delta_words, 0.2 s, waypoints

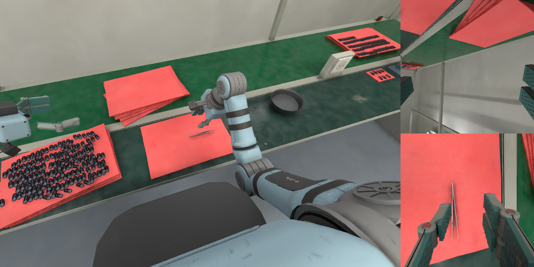R -1 516 423, -35 90 26, -24 -36 90, 40. L -385 382 338, 45 50 74, -86 2 51, 120. Camera 652, 0 82 57, 100 0 0

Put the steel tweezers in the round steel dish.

R down 18 L right 0 tipaway 0
